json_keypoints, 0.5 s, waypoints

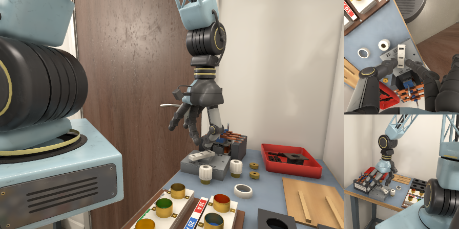R 451 9 98, 1 2 -100, 3 100 2, 18, tips 0 -22 176, 30 125 157, 0 20 178, -30 125 157. Camera 88 -397 264, 53 83 -17, 84 -54 0
{"arm": {"points": [449.9, 6.2, 217.9, 450.3, -10.2, 97.5, 451.3, 28.1, 98.4], "thumb": [0.0, -21.9, 175.8], "index": [30.3, 124.5, 156.8], "middle": [0.0, 19.8, 178.0], "ring": [-30.3, 124.9, 156.8]}}

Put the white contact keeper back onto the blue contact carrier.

{"arm": {"points": [451.3, 9.1, 193.7, 451.5, -9.1, 73.5, 452.6, 29.9, 73.9], "thumb": [0.0, -21.6, 175.8], "index": [30.3, 124.7, 156.7], "middle": [0.0, 19.6, 178.6], "ring": [-30.3, 124.5, 157.0]}}
